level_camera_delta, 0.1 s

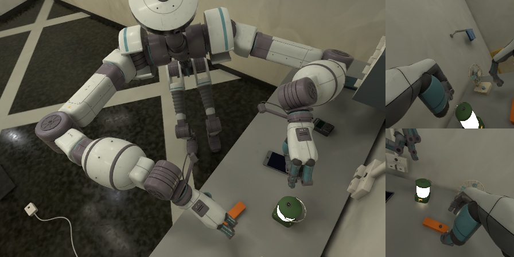R -28 764 166, 23 96 13, 65 -6 -76, 70, tips 21 13 153, 29 103 155, 6 103 154. L 187 651 218, -7 85 -53, -2 53 85, 0, tips 30 -53 100, 26 -59 153, 8 -54 93. Camera 875, -13 83 55, 99 16 0

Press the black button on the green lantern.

done
